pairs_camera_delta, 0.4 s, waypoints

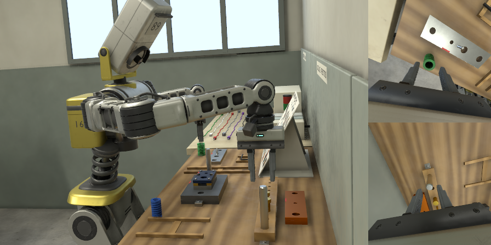R 193 132 1135, 7 99 16, -97 3 22, 36. L 73 68 2057, 7 98 16, 5 16 -99, 50. Base. Camera 485, -7 -98 -16

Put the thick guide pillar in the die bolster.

R: position x=+5 y=+63 z=+10 | base forward=+0 left=+0 turn_left=+0.0
